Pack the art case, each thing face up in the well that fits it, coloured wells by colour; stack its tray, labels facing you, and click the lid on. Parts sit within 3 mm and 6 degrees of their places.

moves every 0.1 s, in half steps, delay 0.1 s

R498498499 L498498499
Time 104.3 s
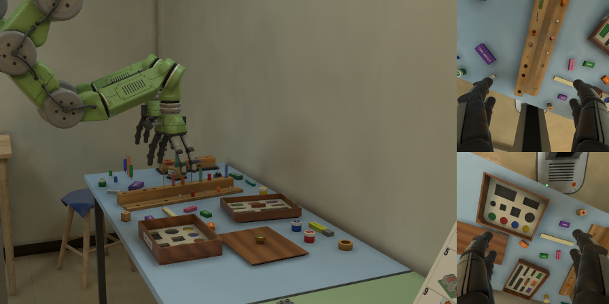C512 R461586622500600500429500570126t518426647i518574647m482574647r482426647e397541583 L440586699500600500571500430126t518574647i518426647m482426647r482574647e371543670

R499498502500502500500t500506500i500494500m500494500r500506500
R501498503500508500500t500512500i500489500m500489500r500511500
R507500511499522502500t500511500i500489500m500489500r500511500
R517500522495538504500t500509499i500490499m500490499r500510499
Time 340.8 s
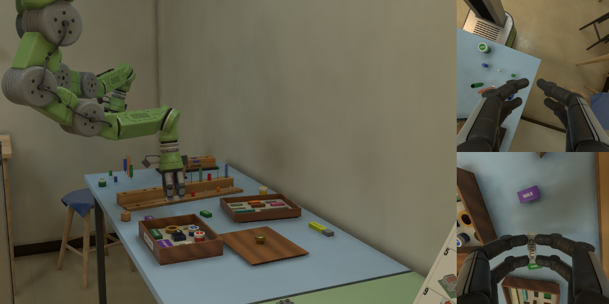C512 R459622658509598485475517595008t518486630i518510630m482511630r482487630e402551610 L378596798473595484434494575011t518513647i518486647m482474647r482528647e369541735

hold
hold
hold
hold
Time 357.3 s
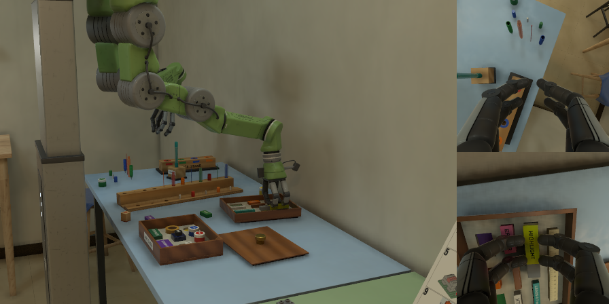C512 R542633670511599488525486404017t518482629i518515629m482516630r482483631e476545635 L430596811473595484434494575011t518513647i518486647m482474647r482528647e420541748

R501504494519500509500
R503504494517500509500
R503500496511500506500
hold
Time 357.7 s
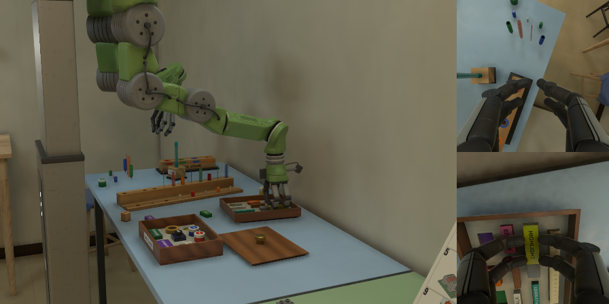C512 R542634670504600500525499403017t518482629i518515630m482516630r482483631e478545632 L430596811473595484434494575011t518513647i518486647m482474647r482528647e420541748

R498498498m500492496
hold
Rt500502499i500495498m500494497r500508496
Rt500501499i500498499m500498499r500503498
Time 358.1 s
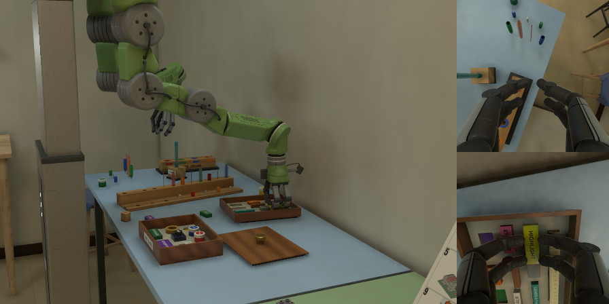C512 R542634670504600501525500403017t518482629i518515630m482516630r482483631e478545632 L430596811473595484434494575011t518513647i518486647m482474647r482528647e420541748

Rt500499500i500501500m500501500r500499500
Rt500498500
Rt500497500i500502500m500502500r500498500
Rt500497500i500503500m500503500r500497500
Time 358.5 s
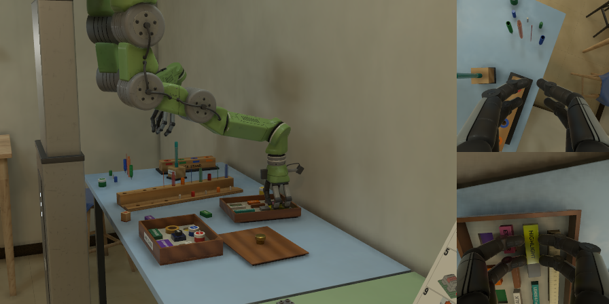C512 R542634670504600501525500403021t518479629i518516630m482517630r482482631e478545632 L430596811473595484434494575011t518513647i518486647m482474647r482528647e420541748

Rt500495500i500507500m500507500r500494500
Rt500497501i500507500
hold
Ri500503501
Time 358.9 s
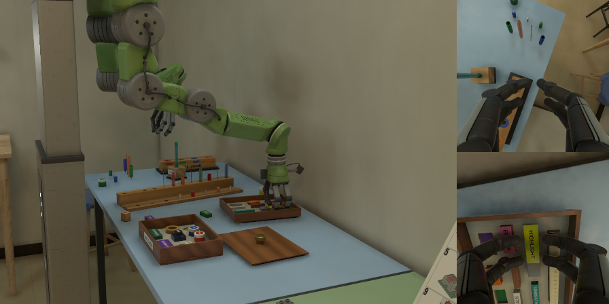C512 R542634670504600501525500403031t518476630i518523630m482523630r482477631e478545632 L430596811473595484434494575011t518513647i518486647m482474647r482528647e420541748

hold
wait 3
R498492498
R498482498m500501501
R498464498
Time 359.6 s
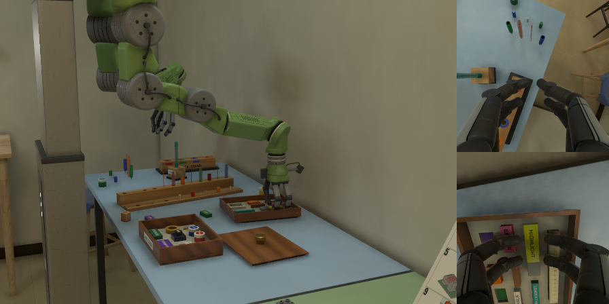C512 R542632670504600501525500403032t518476630i518524631m482524630r482476631e477544632 L430596811473595484434494575011t518513647i518486647m482474647r482528647e420541748

R498452498
R500458498
R498474498
hold
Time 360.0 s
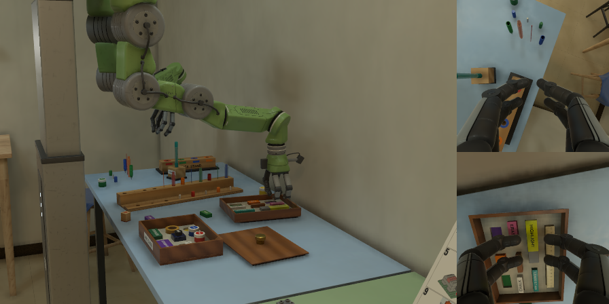C512 R542624670504600501525500403032t518476630i518524631m482524631r482476631e476542631 L429596811473595484434494575011t518513647i518486647m482474647r482528647e420541748

hold
hold
Rt500498503i500502502m500502502r500498502
Rt500489510i500513510m500512510r500487510
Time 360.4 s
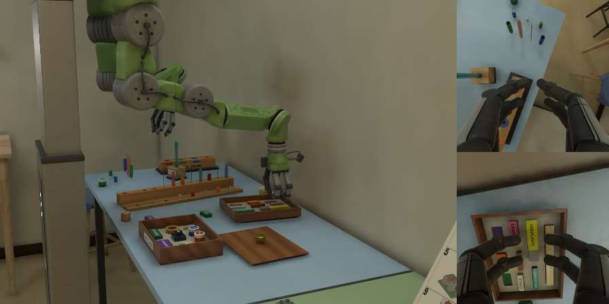C512 R542624670504600501525500403033t518475631i518524631m482525631r482476631e476541631 L430596811473595484434494575011t518513647i518486647m482474647r482528647e420541748

Rt500470516i500531516m500530516r500469516
Rt500460514i500538514m500537514r500462514
Rt500464505i500533506m500532506r500468506
R500498498t500479500i500522500m500522500r500478500
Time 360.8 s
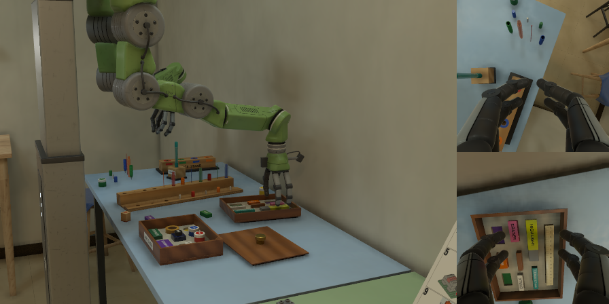C512 R542624670504600501525500403112t518435648i518563648m482563648r482437648e476541631 L430596811473595484434494575011t518513647i518486647m482474647r482528647e420541748

Rt500491498
Rm500505499
hold
R498494502t500508500i500494500m500494500r500506500
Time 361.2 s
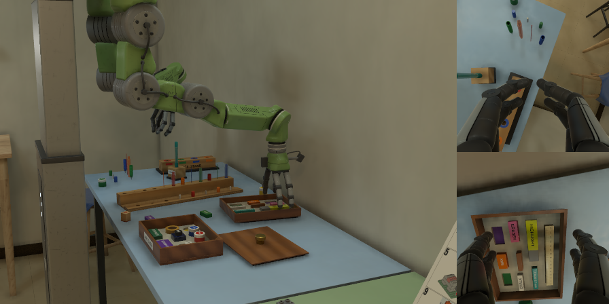C512 R542624670504600501525500403126t518426646i518574647m482574647r482426647e476541631 L430596811473595484434494575011t518513647i518486647m482474647r482528647e420541748

R496486510501496496500t500514500i500489500m500489500r500512500
R493476531504484488500i500489500m500489500r500511500
R486466565507470481500t500508499i500490499m500490499r500510499
R483466593512458474500t500505500i500489499m500490499r500511499
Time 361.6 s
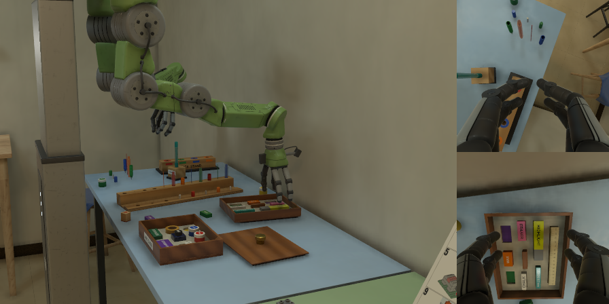C512 R541620678511599504536500407105t518440646i518561647m482561647r482439647e472541632 L430596811473595484434494575011t518513647i518486647m482474647r482528647e420541748

R480480612517450466500t500504500i500489499m500489499r500511499
R479494622523444467500t500505500i500488500m500488500r500512500
R481500622527442468500t500506500i500487500m500487500r500513500
R484500615529446472500t500507500i500487500m500487500r500513500
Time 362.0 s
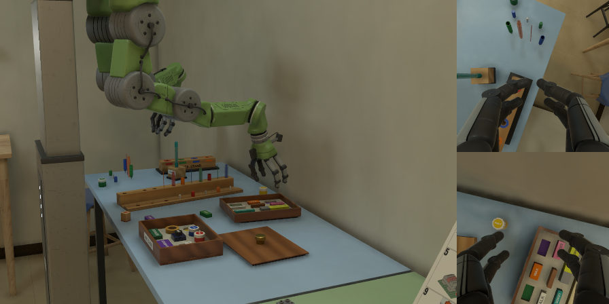C512 R538617704528592527570500428084t518447646i518547646m482547646r482454646e466546634 L429596811473595484434494575011t518513647i518486647m482474647r482528647e420541748

R484500603528452478500t500508500i500488500m500488500r500512500
R488500577525464484500t500509500i500489500m500488500r500511500
R493500541516480490500t500509500i500495500m500495500r500505500
R497498518509490495500t500509500i500495500m500495500r500504500
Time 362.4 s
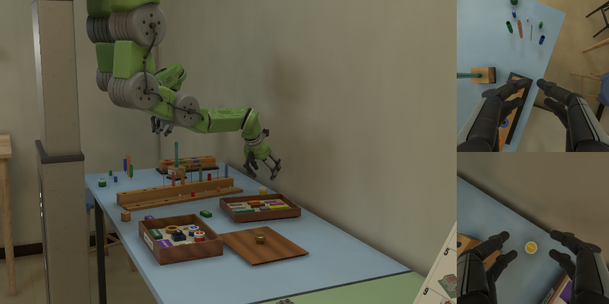C512 R535617722529582548586499449059t518459646i518534646m482534646r482466646e465549636 L430596811473595484434494575011t518513647i518486647m482474647r482528647e420541748

R499498506t500511500
R500500500502498500500t500502500i500494500m500494500r500506500
Rt500501500i500499500m500499500r500501500
Rt500501500
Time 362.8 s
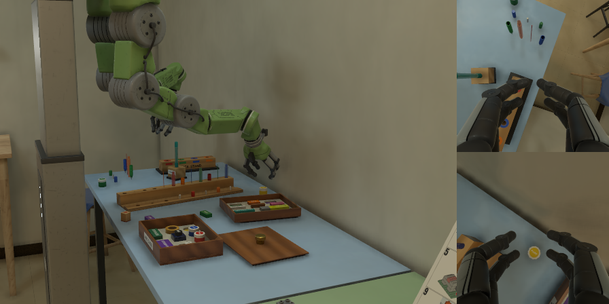C512 R535617723528582550587500451050t518464646i518530646m482530647r482470646e466550636 L430596811473595484434494575011t518513647i518486647m482474647r482528647e420541748

Rt500506499i500495499m500495499r500505499
Rt500502500i500501500m500501500r500499500
R499502496t500501500i500498500m500498500r500502500
R499510496t500501501i500503501m500503501r500497501
